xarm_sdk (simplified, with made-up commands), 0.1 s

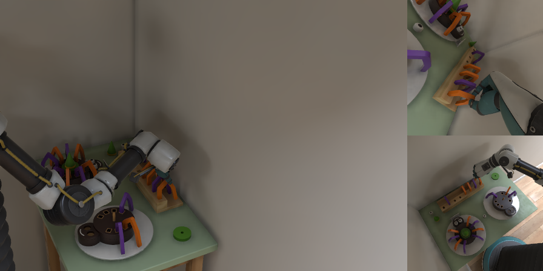R 528 -411 112, 37 -21 -91, 58 81 5, 0, tips 15 37 124, 16 57 125, 7 44 72, -10 40 64, -21 39 57. Base. Camera -668 -1060 1156, 77 35 -54, 45 -89 7
arm.set_servo_cartesian([528.5, -411.1, 112.1, 177.1, 24.7, 143.4])
arm.set_gripper_position(0)
arm.move_thumb(15.1, 37.1, 124.3)
arm.move_index(16.1, 57.4, 125.1)
arm.move_middle(6.7, 43.9, 71.7)
arm.move_ring(-9.9, 40.4, 63.7)
arm.move_little(-21.4, 39.2, 57.5)
base.move(0.0, 0.0, 0.0)

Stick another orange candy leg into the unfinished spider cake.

arm.set_servo_cartesian([519.6, -402.4, 152.2, 176.5, 24.7, 148.4])
arm.move_thumb(16.2, 49.0, 120.3)
arm.move_index(17.9, 46.4, 121.2)
arm.move_middle(6.7, 43.9, 68.7)
arm.move_ring(-9.9, 40.4, 60.8)
arm.move_little(-20.2, 39.2, 55.8)
